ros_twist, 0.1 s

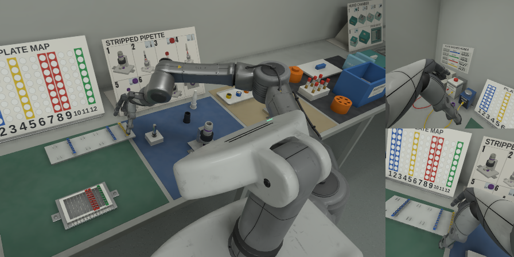R 729 -40 76, -2 40 -92, 100 0 -2, 65, tips 10 -4 134, 16 106 135, 7 47 80, -11 44 71. L 476 394 390, 77 -14 -62, -40 -86 -31, 104, tips 9 10 133, 25 -112 135, 6 -113 135, -11 -113 131. Base. Camera -60 221 765, 61 -45 -65, -51 -85 11

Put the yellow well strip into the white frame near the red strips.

right_twist: {linear: {x: 0.051, y: -0.032, z: -0.056}, angular: {x: 0.02, y: -0.01, z: 0.03}}
right_gripper: {position: 0.065}
right_thumb: {thumb_x: 0.000, thumb_y: 0.000, thumb_z: 0.000}
right_index: {index_x: 0.000, index_y: 0.000, index_z: 0.000}
right_middle: {middle_x: 0.000, middle_y: 0.000, middle_z: 0.000}
right_ring: {ring_x: 0.000, ring_y: 0.000, ring_z: 0.000}
left_twist: {linear: {x: 0.000, y: 0.000, z: 0.000}, angular: {x: 0.00, y: 0.00, z: 0.00}}
left_gripper: {position: 0.104}
left_thumb: {thumb_x: 0.000, thumb_y: 0.000, thumb_z: 0.000}
left_index: {index_x: 0.000, index_y: 0.000, index_z: 0.000}
left_middle: {middle_x: 0.000, middle_y: 0.000, middle_z: 0.000}
left_ring: {ring_x: 0.000, ring_y: 0.000, ring_z: 0.000}
cmd_vel: {linear: {x: 0.000, y: 0.000}, angular: {z: 0.00}}
